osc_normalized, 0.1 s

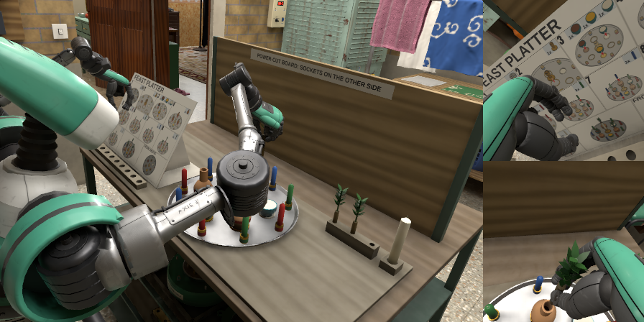R 680 -5 222, 20 29 -94, 82 -58 0, 5, tips 15 34 125, 23 53 125, 6 55 125, -10 41 61, -21 40 55. L 449 459 210, -1 1 -100, -99 -12 1, 25, tips 15 -27 124, 23 -67 126, 7 -67 125, -10 -40 66, -22 -39 60. Base. Camera -29 -672 620, 61 65 -45, 75 -65 7

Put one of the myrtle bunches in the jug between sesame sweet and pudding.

[0.003, 0.005, -0.065, 0.003, -0.016, 0.002, 1.00, 0.000, 0.000, 0.000, 0.000, 0.000, 0.000, 0.000, 0.000, 0.000, 0.000, 0.000, 0.000, 0.000, 0.000, 0.000, 0.000, 0.000, 0.000, 0.000, 0.000, 0.000, 0.46, 0.000, 0.000, 0.000, 0.000, 0.000, 0.000, 0.000, 0.000, 0.000, 0.000, 0.000, 0.000, 0.000, 0.000, 0.000, 0.000, 0.000, 0.000]
